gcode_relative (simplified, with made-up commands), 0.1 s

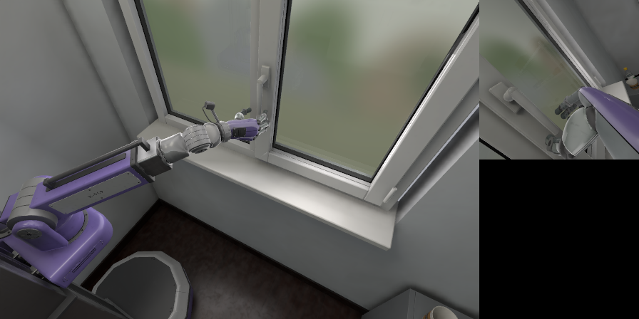R 608 -447 1320, 98 14 -17, 13 -99 -2, 40, tips 15 20 122, 21 75 123, 4 75 123, -12 76 120, -27 77 107. Camera 16 -732 1828, 57 34 -75, 49 -87 -3

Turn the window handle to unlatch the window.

G91 G1 X10.0 Y1.2 Z-1.5 A0.0 B0.0 C0.0 S37.6
M100 (thumb) -0.5 2.5 -0.5
M100 (index) 0.0 -3.2 0.0
M100 (ring) 0.0 -2.8 0.0
M100 (little) 0.4 -2.4 0.3
